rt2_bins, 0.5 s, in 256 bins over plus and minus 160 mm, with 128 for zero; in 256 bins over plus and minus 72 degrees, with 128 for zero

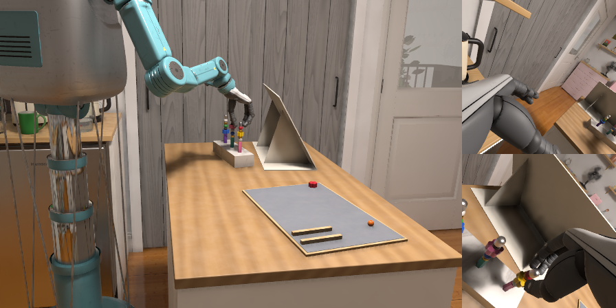R 330 -501 156, -2 -1 -100, 67 -74 0, 18, tips 15 30 124, 23 63 125, 6 64 125. L 325 252 299, -8 -93 -37, -99 4 12, 96, tips 15 12 123, 21 -106 124, 4 -106 125. Base. Camera -1132 -957 463, 91 31 -27, 32 -95 2

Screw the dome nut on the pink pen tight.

0 127 127 128 129 128 216 206 128 128 128 128 128 128 128 128 128 128 128 128 128 128 128 0 128 128 128 128 128 128 128 128 128 128 128 128
